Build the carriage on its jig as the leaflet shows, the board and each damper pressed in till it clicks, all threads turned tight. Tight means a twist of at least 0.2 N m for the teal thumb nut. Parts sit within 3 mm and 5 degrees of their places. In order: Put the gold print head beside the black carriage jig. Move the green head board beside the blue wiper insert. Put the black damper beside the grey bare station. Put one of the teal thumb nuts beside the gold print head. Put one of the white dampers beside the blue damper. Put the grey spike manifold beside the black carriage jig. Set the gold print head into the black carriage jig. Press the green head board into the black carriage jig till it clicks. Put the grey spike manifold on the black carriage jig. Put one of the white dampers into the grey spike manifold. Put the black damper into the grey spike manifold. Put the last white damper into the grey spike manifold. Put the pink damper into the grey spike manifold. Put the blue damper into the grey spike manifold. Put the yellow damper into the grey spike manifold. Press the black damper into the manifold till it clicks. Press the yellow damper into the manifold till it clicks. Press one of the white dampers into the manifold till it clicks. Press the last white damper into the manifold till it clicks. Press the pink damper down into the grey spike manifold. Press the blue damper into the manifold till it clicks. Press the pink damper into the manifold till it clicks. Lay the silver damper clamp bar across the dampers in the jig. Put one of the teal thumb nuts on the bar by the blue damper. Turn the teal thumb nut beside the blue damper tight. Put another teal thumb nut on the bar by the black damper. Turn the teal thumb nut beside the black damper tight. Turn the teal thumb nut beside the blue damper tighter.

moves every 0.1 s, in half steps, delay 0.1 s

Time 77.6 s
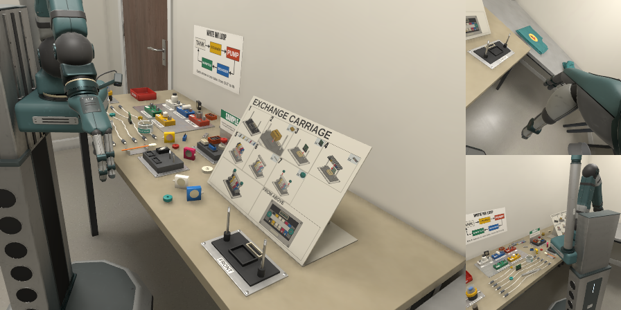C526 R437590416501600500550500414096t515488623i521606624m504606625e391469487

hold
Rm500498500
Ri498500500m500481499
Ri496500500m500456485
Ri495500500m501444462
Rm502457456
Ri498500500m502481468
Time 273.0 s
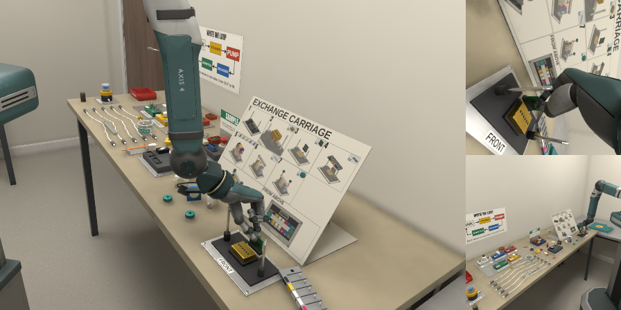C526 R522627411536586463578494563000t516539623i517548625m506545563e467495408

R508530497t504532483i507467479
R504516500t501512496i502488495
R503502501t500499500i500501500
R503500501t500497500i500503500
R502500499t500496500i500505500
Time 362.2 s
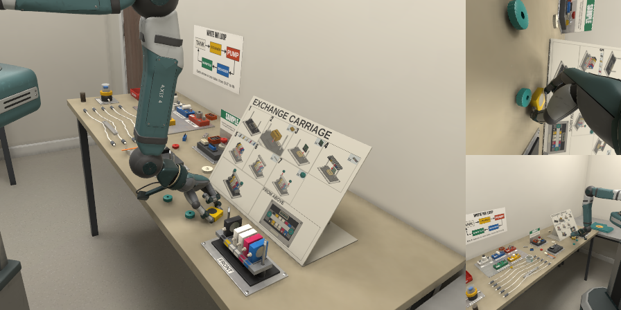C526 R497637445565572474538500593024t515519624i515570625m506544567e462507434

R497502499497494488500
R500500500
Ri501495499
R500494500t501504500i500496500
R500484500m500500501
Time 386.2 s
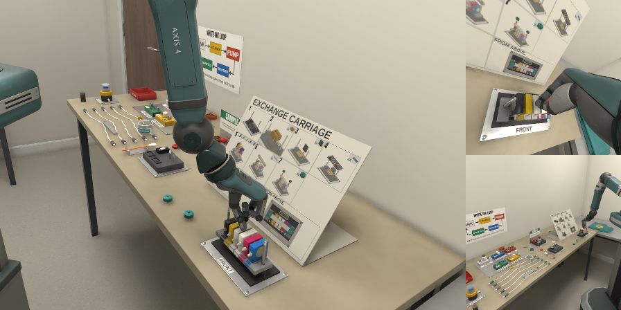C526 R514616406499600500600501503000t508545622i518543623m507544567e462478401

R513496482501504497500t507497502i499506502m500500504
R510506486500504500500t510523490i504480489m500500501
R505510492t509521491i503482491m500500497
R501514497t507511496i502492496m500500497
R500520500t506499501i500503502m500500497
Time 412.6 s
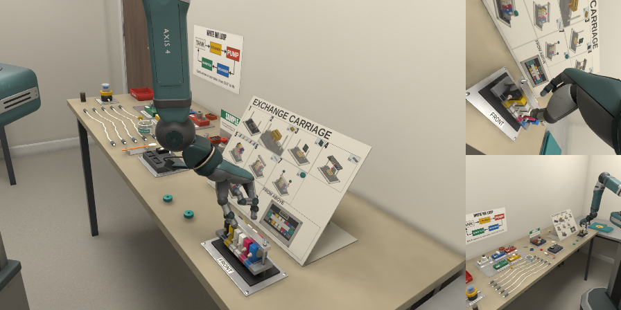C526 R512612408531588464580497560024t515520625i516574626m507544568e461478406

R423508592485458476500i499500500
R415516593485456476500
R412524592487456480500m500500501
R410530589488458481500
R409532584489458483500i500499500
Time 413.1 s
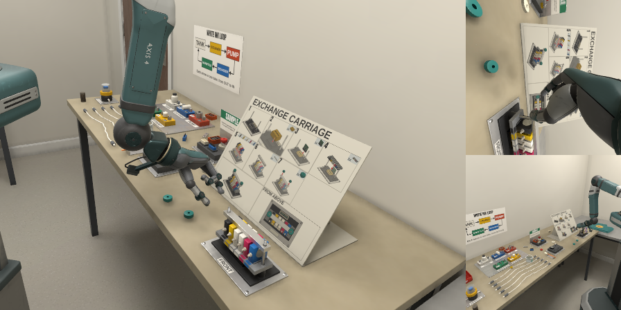C526 R491615434562573472547494588025t515519625i515575626m506543574e460490430

R407534581490458485500
R409538580490458485500
R414542574492460488500
R424544563494466490500
R447546543497476492500
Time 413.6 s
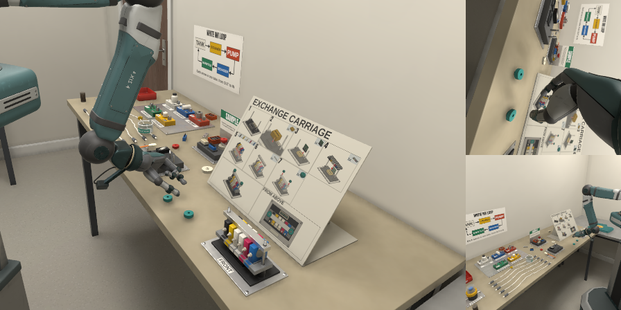C526 R470623453578562490514498599025t515519625i515574626m506543574e453505448

R471542526500486496500
R487526513
hold
hold
hold
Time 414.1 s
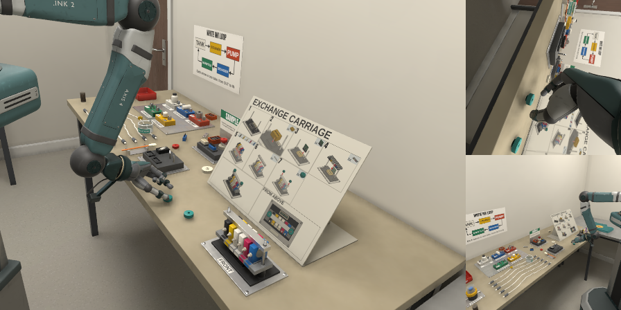C526 R463632460581559499502499600025t515519625i515574626m506543574e448516456

R497514499498500501500t500505500i500494500
R497528499
R497526499t500505500i500494500
R499518498t500505500i500494500
R500508500t500504500i500494500
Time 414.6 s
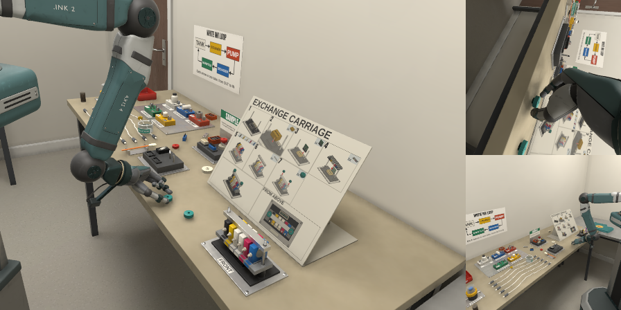C526 R462636460581559499502500600017t516524625i515569626m506543574e448521456

Rt500505500i500494500
Rt499505500i500494500
Rt500503499i501496499
Rt500507498i501492497m500500497
Rt501507498
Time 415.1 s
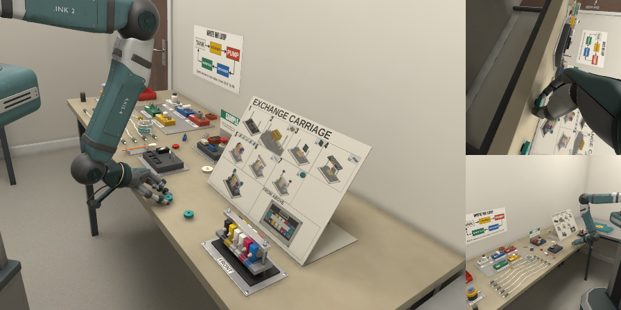C526 R462637460580559499502500600012t515527625i515564626m506543574e448521456

R500498500t501510498i501491498m500500497
R500490500t501511498m500500497
R500478500m500500497
R506460494499502498500t501510498m500500497
R515444483499506498500
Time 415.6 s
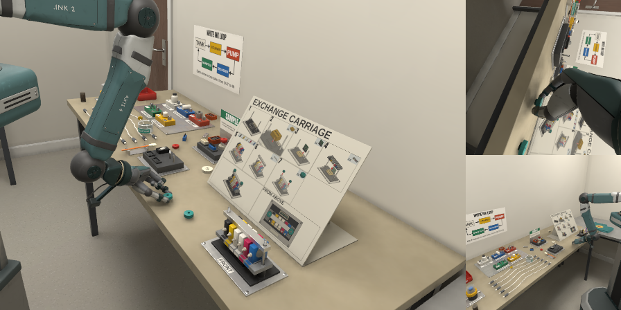C526 R462635460580559499502500600011t515528625i515563626m506544569e448519456

R535436461500516500500i501490497m500500497
R555436438500524500500
R567444424500530500500
R573452418502532499500m500500497
R577456413502532499500
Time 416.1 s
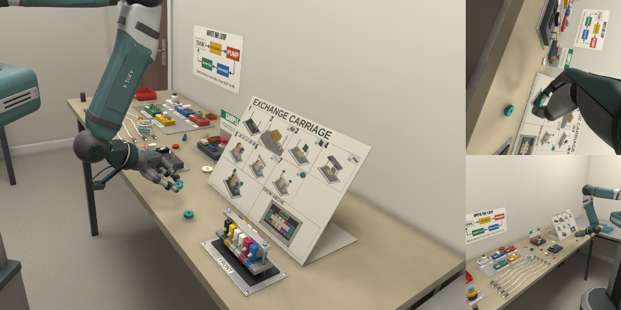C526 R475618445579559484521500598011t515528625i515563626m506544566e458499440

R579460412500532500500
R580466410500530500500m500501499
R580470410499530498500
R583474411499528498500
R583478411500526500500
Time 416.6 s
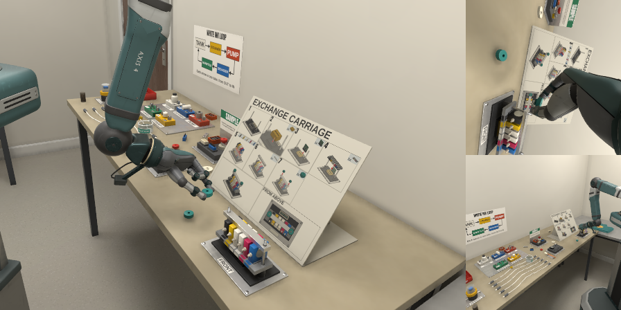C526 R493609424572559464545499589012t515528625i515563626m506544563e463488421

R585484410500526500500
R586488412500524500500
R580496418500520500500
R572502427500516500500
R552516448500512500500
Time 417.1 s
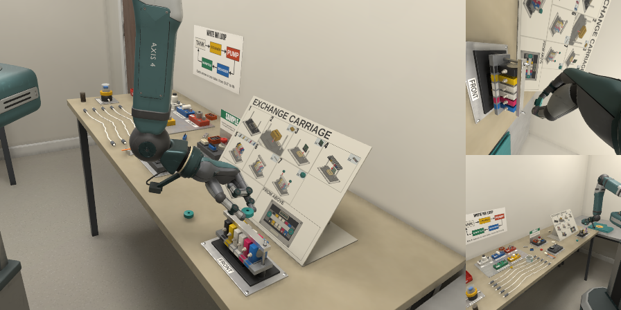C526 R516605400562559449564499577012t515528625i515563626m506545563e464483403

R530524469500506500500
R511518488
hold
R498500501500500500500
hold
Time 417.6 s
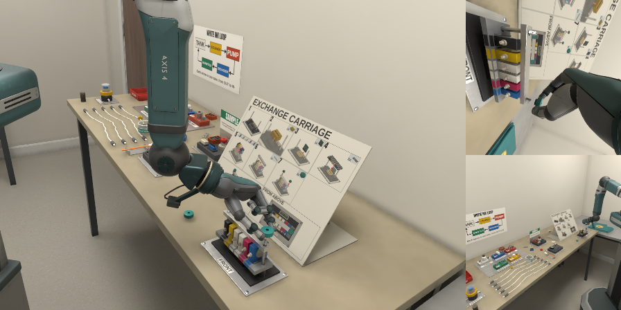C526 R523609393559559445568499573012t515528625i515563626m506545563e465487398

hold
R500504500
R499506498499500498500
R497508499501500497500
R498510501
R500514500
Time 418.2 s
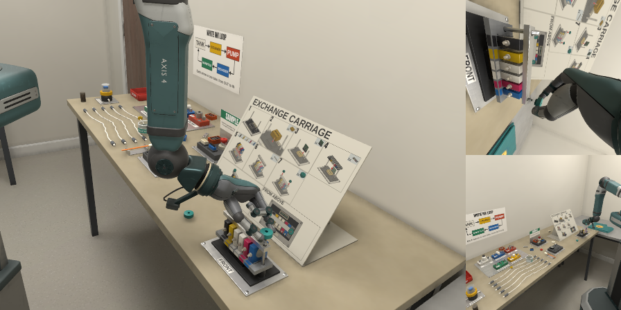C526 R523610392560559445568498573012t515528625i515563626m506545563e466489398

R500514500
R500514500
R500512500
hold
hold
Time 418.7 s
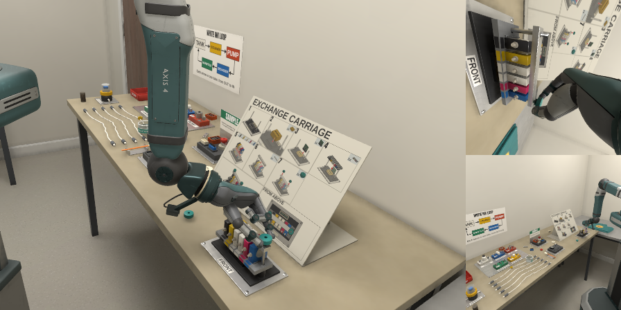C526 R523614392560559445568498573012t515528625i515563626m506545563e467492398

Rt502510498i501491498
hold
R499500498504502502500t502507498i501493498
R503496493521514515500t501502499i501497499
R506492487542530528500t500498500i500501500
R510490486550540534500t500496500i500502500
